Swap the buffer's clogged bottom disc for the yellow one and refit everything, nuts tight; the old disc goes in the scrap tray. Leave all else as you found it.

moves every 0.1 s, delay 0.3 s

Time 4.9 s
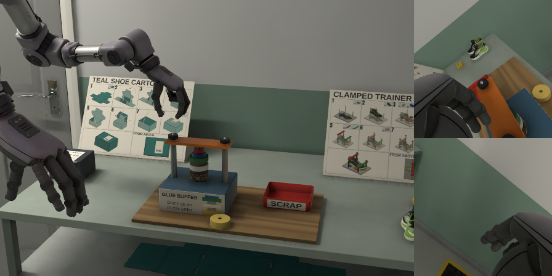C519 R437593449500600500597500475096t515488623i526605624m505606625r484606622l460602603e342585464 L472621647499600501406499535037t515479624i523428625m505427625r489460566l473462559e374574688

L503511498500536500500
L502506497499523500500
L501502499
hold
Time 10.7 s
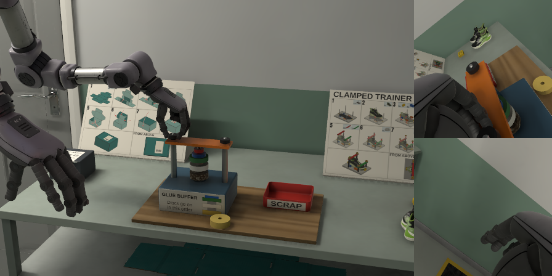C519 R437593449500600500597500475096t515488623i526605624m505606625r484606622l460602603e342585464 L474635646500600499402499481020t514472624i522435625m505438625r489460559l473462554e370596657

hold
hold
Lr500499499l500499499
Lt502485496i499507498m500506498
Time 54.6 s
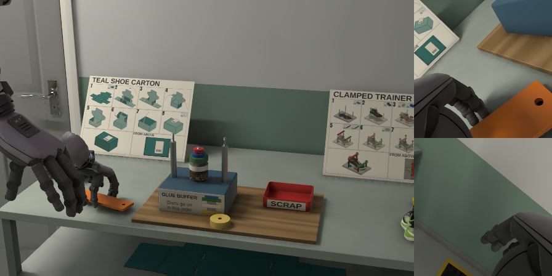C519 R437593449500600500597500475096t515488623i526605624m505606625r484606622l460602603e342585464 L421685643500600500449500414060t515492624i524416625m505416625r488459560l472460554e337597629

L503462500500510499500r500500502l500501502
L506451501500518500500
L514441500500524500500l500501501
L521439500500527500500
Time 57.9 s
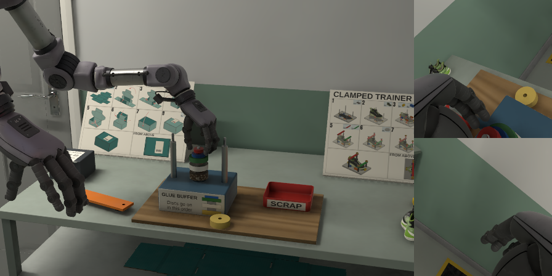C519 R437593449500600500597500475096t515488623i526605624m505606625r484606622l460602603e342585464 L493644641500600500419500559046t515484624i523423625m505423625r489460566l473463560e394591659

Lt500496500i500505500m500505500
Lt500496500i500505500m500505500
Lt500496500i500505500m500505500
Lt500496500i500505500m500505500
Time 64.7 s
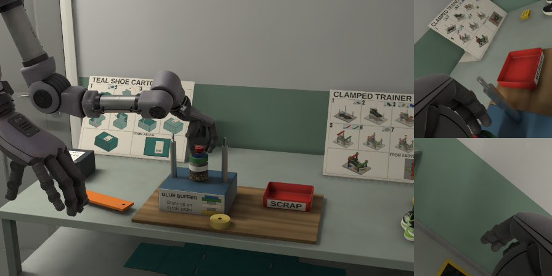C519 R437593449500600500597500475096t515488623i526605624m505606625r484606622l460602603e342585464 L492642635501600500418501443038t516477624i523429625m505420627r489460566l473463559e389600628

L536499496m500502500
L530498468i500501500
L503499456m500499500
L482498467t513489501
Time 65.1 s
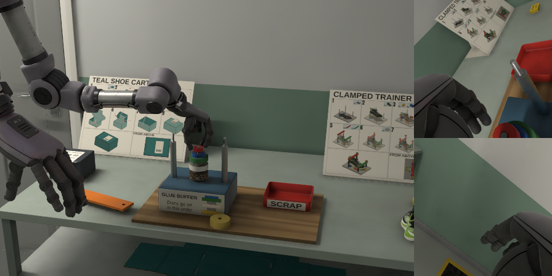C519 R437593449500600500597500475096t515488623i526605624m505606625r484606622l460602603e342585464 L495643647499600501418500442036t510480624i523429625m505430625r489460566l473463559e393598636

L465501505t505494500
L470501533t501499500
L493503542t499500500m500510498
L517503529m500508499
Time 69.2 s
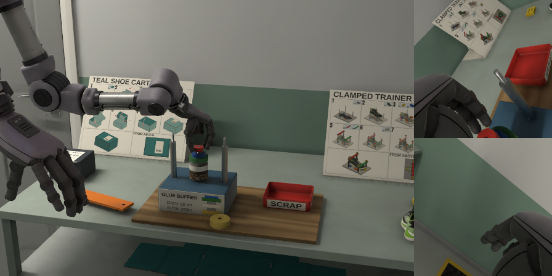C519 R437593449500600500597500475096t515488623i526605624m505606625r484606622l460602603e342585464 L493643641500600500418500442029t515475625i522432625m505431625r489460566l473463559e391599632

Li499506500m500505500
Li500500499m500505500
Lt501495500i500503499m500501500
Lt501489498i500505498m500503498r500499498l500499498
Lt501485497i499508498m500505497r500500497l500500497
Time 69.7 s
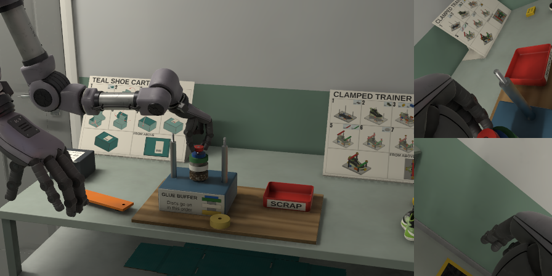C519 R437593449500600500597500475096t515488623i526605624m505606625r484606622l460602603e342585464 L493642641500600500418500442025t515477624i522436626m505438626r489460566l473463559e391599632

L499499500t501489498i499507499m500504498
L500496500t501489498i499508498m500505498r500500497l500500498
L500496500r500500497l500500498
Lt501488497i499509497m500506497l500500498
Lt502487497i499510497m500507497r500500497l500500498
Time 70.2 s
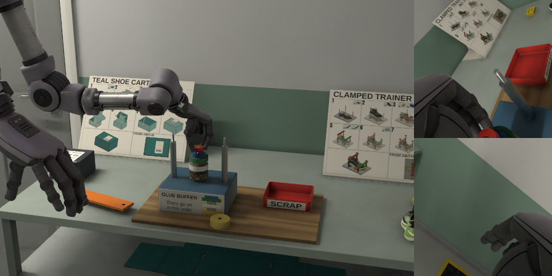C519 R437593449500600500597500475096t515488623i526605624m505606625r484606622l460602603e342585464 L493642641500600500418500442022t515474624i522436626m505437625r489460562l473462556e391599632

Lt502485496i499511497m500508497l500499498
Lm500507498r500499497l500499498
L500494500m500506498l500499498
L500485500r500499498l500499498
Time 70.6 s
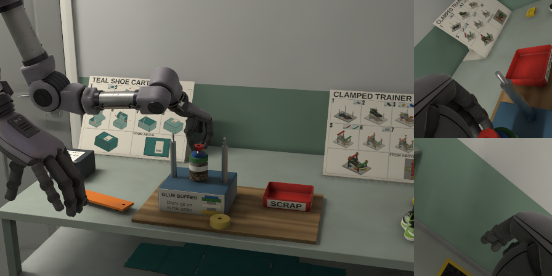C519 R437593449500600500597500475096t515488623i526605624m505606625r484606622l460602603e342585464 L493641641500600500418500442021t515474624i522437626m505438625r489460559l473462554e391599632

L497474503
L493466507500499500500
L482468517r500498499l500499499
L470478528500499500500
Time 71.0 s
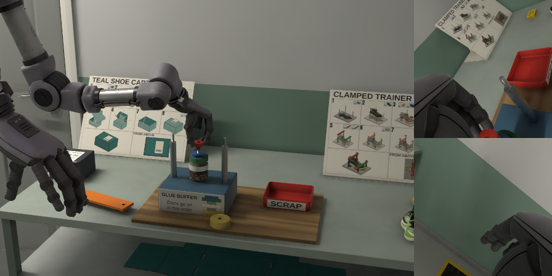C519 R437593449500600500597500475096t515488623i526605624m505606625r484606622l460602603e342585464 L492636641500600500418500442021t515474624i522437626m505438625r488459557l472461552e391599633

L461491536500499500500
L458503539500498501500
L458513538
L458520538500498500500
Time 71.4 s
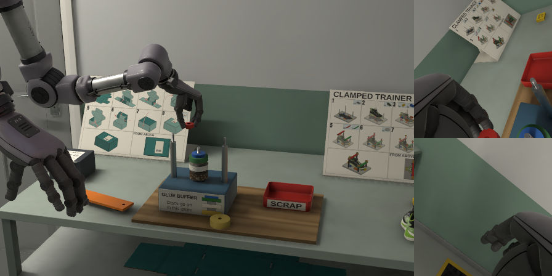C519 R437593449500600500597500475096t515488623i526605624m505606625r484606622l460602603e342585464 L481626651501600500419501441021t515474624i522437626m505438625r488457556l472460551e382598648

L460525537
L462529535499499500500
L464532533
L465535532500498500500
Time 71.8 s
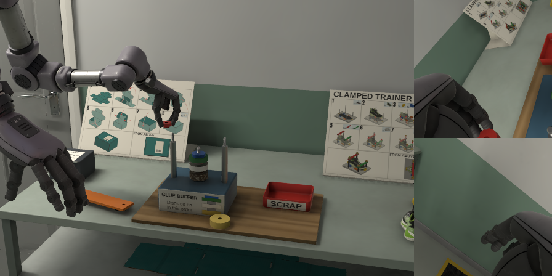C519 R437593449500600500597500475096t515488623i526605624m505606625r484606622l460602603e342585464 L464633666500600500421501439021t515474624i522437626m505438625r488457556l472460551e364589671

L467538530
L470541529500498500500
L472544526
L475548523500499500500
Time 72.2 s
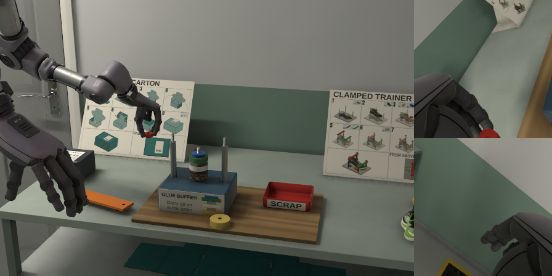C519 R437593449500600500597500475096t515488623i526605624m505606625r484606622l460602603e342585464 L448650681500600500422500438021t515474624i522437626m505438625r488457556l472460551e352579682

L479551518500499500500
L485551514500498500500
L491546508
L495538504
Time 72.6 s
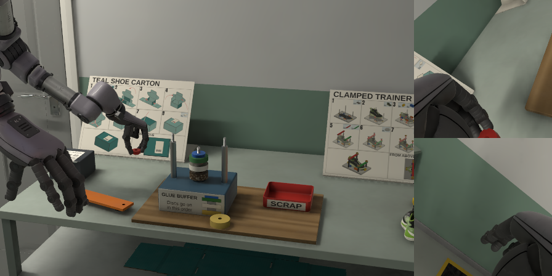C519 R437593449500600500597500475096t515488623i526605624m505606625r484606622l460602603e342585464 L438670690500600500423500436021t515474624i522437626m505438625r488457556l472460551e347581678

L498528501
L500520501
L500512500
L500505500
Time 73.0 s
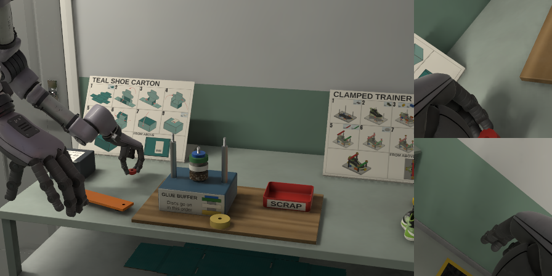C519 R437593449500600500597500475096t515488623i526605624m505606625r484606622l460602603e342585464 L436685692500600499424500435021t515474624i522437626m505438625r488457556l472460551e351589668

hold
hold
L500500500
hold
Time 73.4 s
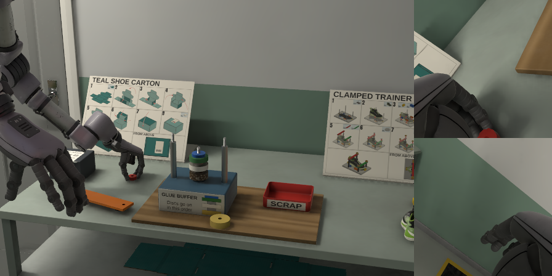C519 R437593449500600500597500475096t515488623i526605624m505606625r484606622l460602603e342585464 L436687692500600500424500435021t515474624i522437626m505439625r488457556l472460551e352590667

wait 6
Lt501485496i499509497m500504499
Lt500493499i500504499m500502500
Lt500501500i500499500m500500499
Lm500499500
Li500499500
Lt500501500i500499500m500499500
Lt500502500i500498500m500498500
Lt500505500i501494500m500493500r500501502l500501501
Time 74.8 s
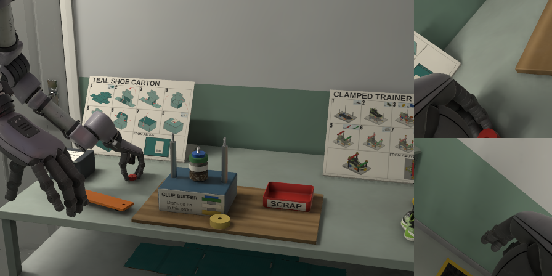C519 R437593449500600500597500475096t515488623i526605624m505606625r484606622l460602603e342585464 L436687692500600500424500435025t515476625i522435626m505437625r488457556l472460551e352590667

Lt501508499i501490499m500489500r500501505l500501504
Lt501508500i501489499m500488500r500501505l501502506
Lt500504500r500501505l500502506
Lr500501505l500501504
Lt500498500i500499500r500501504l500500503
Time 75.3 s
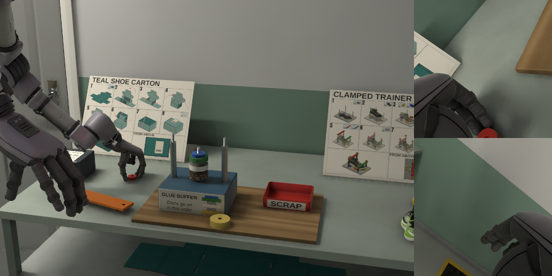C519 R437593449500600500597500475096t515488623i526605624m505606625r484606622l460602603e342585464 L436687692500600500424500435044t515484624i523425625m505425625r488458560l473462555e352590667

L500494500r500501504l500500502
L500485500t500499500r500501502
L501471499500499500500
L504459497500498500500
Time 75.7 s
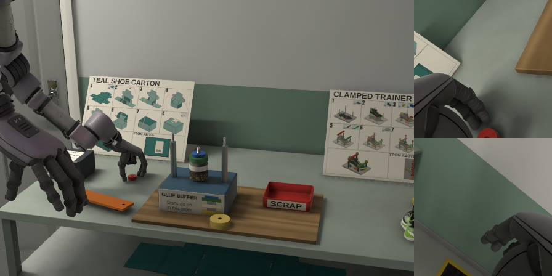C519 R437593449500600500597500475096t515488623i526605624m505606625r484606622l460602603e342585464 L436685691500600500424500435045t515483624i523423625m505423625r489459565l473462559e352590667

L508452493500497500500
L513450488500496500500
L518450483500496500500
L522452480500496501500
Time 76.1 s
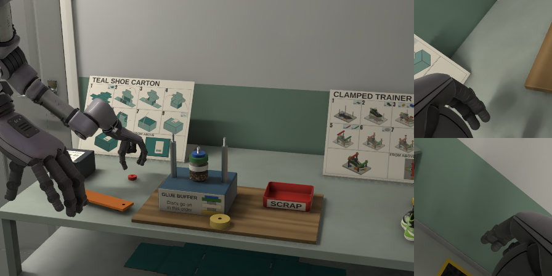C519 R437593449500600500597500475096t515488623i526605624m505606625r484606622l460602603e342585464 L438671690500600500425500433046t515483624i523423625m505423625r489460566l473462559e347583675

L525455478500497501500
L527457476500497500500
L529460473500497500500
L531463471500496500500
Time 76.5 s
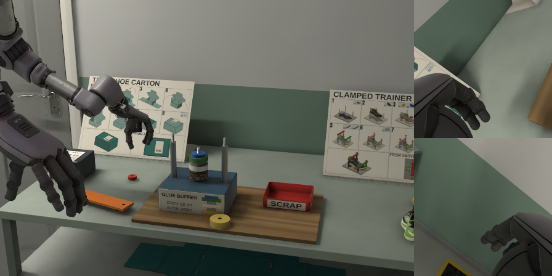C519 R437593449500600500597500475096t515488623i526605624m505606625r484606622l460602603e342585464 L446651683500600500429500429046t515483624i523423625m505423625r489460566l473462559e351579681

L534465469500496500500
L534468469500496500500
L535472467500497500500
L537475466500497500500
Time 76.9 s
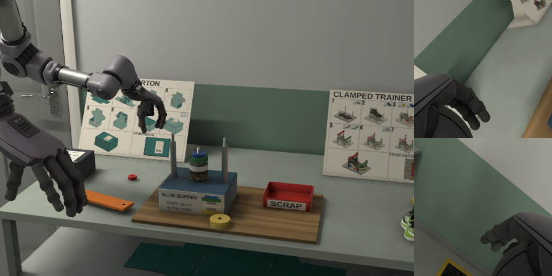C519 R437593449500600500597500475096t515488623i526605624m505606625r484606622l460602603e342585464 L461633670500600500434500425046t515483624i523423625m505423625r489460566l473462559e362588673

L539481464500496501500
L540486464500496500500
L540497463500497500500
L539508464501497500500
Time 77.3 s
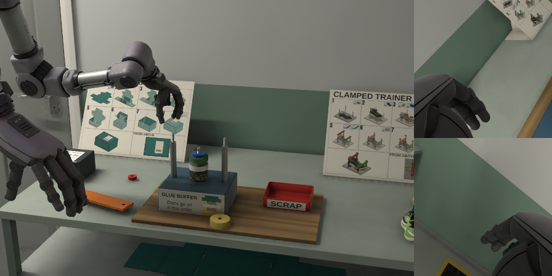C519 R437593449500600500597500475096t515488623i526605624m505606625r484606622l460602603e342585464 L474624658500600500437500422046t515483624i523423625m505423625r489460566l473462559e380597651

L532524470500496500500
L521538480500496499500
L510543491
L503540496
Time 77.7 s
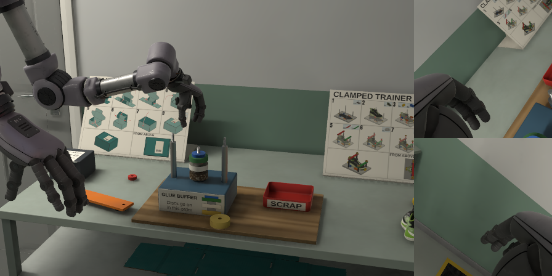C519 R437593449500600500597500475096t515488623i526605624m505606625r484606622l460602603e342585464 L490627643500600500441500419046t515483624i523423625m505423625r489460566l473462559e396597630

L500532500500499500500
L499525501
L500515501
hold
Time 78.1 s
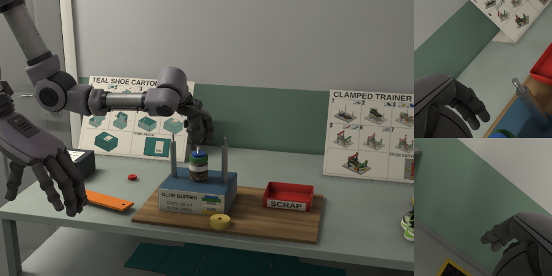C519 R437593449500600500597500475096t515488623i526605624m505606625r484606622l460602603e342585464 L493644640499600500443500418046t515483624i523423625m505423625r489460566l473462559e397597625

hold
L500500500
Lt500499500
Lt500496500i500504500m500504500
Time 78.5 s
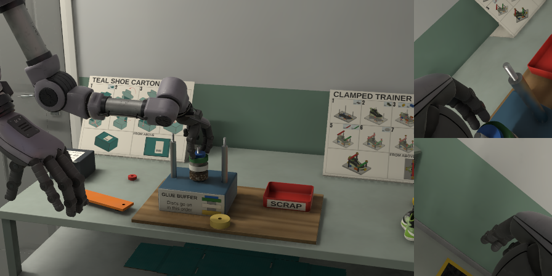C519 R437593449500600500597500475096t515488623i526605624m505606625r484606622l460602603e342585464 L493647641500600500443500418045t515483624i523423625m505423625r489460566l473462559e397597625

Lt500495500
Lt500495500i500504500m500504500
Lt500496500i500504500m500505500
Lt500496500i500504500m500499500
Lt500501500i500504500m500499500
Lt500499500i500499500m500501500
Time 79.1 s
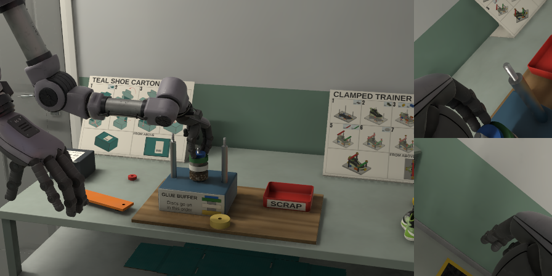C519 R437593449500600500597500475096t515488623i526605624m505606625r484606622l460602603e342585464 L493647641500600500443500418037t515479624i523427625m505426625r489460566l473462559e397597625

Lt501494499i500502500m500504500r500500499
Lt501487497i500504499m500507498r500500497l500500498
Lt501485497i499507499m500508498
L500494500r500500497l500500497
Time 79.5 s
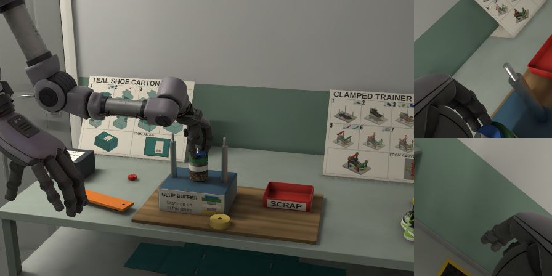C519 R437593449500600500597500475096t515488623i526605624m505606625r484606622l460602603e342585464 L493647641500600500443500418036t515478625i523428625m505426626r489460566l473462559e397597625

L500485500r500500497
L500476500l500500498
L500472500r500500497l500500498
L496466503
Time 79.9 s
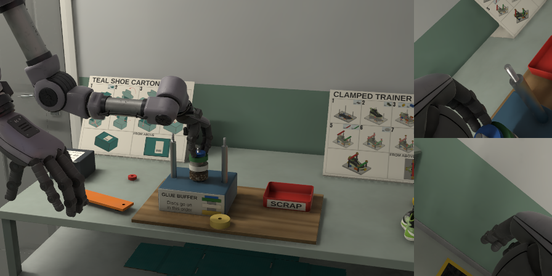C519 R437593449500600500597500475096t515488623i526605624m505606625r484606622l460602603e342585464 L493644641500600500444500417035t514478624i523429625m505426626r489460562l473462556e397597626

L491460507r500499497l500500498
L478463515
L465473523r500499498l500499498
L455490529
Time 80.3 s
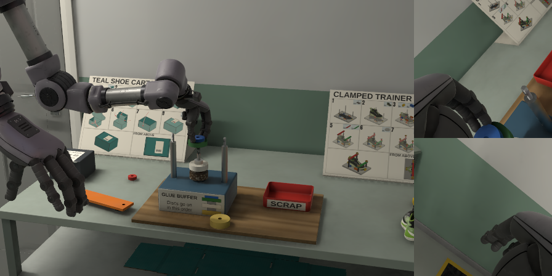C519 R437593449500600500597500475096t515488623i526605624m505606625r484606622l460602603e342585464 L491630642500600500443500418035t514478624i523429625m505426626r489460559l473462554e396597627

L452503531r500499498l500499498
L453513531500500500500
L454519530
L455523530r500499500l500499499
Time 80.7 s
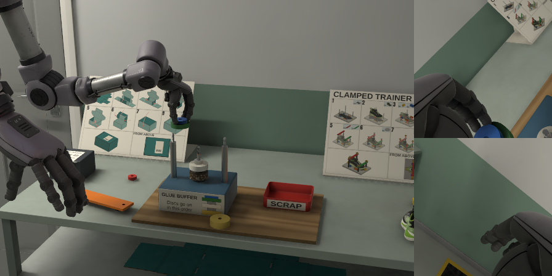C519 R437593449500600500597500475096t515488623i526605624m505606625r484606622l460602603e342585464 L474624652500600500443500418035t514478624i523429625m505426626r488458557l473461552e382599642

L455526530
L458529528
L458532528
L459534527
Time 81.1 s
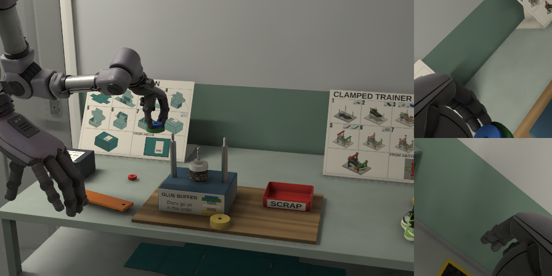C519 R437593449500600500597500475096t515488623i526605624m505606625r484606622l460602603e342585464 L456633664501600500443500418035t514478624i523429625m505426626r488457556l472461551e361594661

L461535526
L462538525
L463539524
L466542522
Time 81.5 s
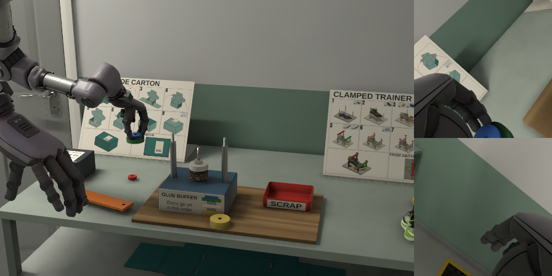C519 R437593449500600500597500475096t515488623i526605624m505606625r484606622l460602603e342585464 L439647675500600500443500418035t514478624i523429625m505426626r488457556l472460551e345584674

L468545521
L472547517
L477547514
L485543509
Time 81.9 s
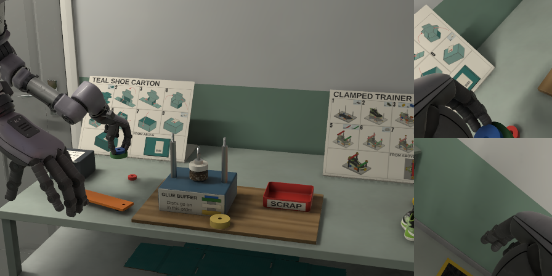C519 R437593449500600500597500475096t515488623i526605624m505606625r484606622l460602603e342585464 L424664684500600500443500418035t514478624i523429625m505426626r488457556l472460551e337580674

L493535505
L498527502
L500519500
L500512500
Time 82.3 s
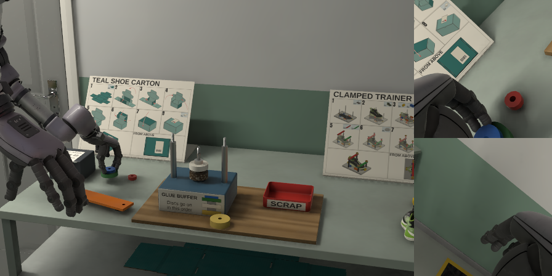C519 R437593449500600500597500475096t515488623i526605624m505606625r484606622l460602603e342585464 L417682689500600500443500418035t514478624i523429625m505426626r488457556l472460551e337585667

L498512498
hold
hold
L499501497
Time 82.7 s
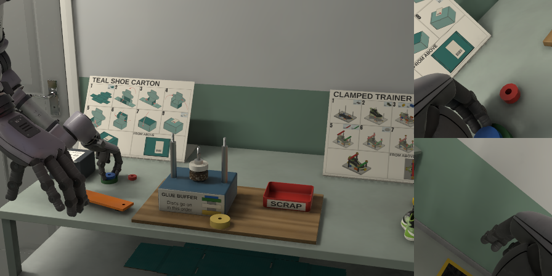C519 R437594449500600500597500475096t515488623i526605624m505606625r484606622l460602603e342585464 L418684689500600500443500418035t513481625i522432624m505429625r488457556l472460551e339587666

hold
hold
hold
L500502500
L500500499
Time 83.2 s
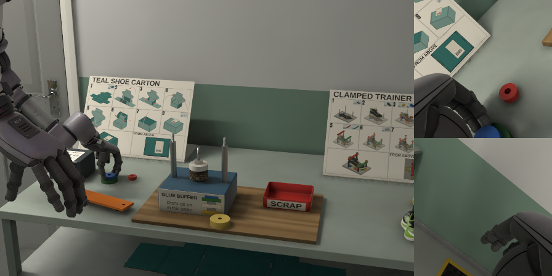C519 R437593449500600500597500475096t515488623i526605624m505606625r484606622l460602603e342585464 L418684689500600500443500418035t514479625i522431625m505428625r488457556l472460551e339587666

hold
hold
hold
hold
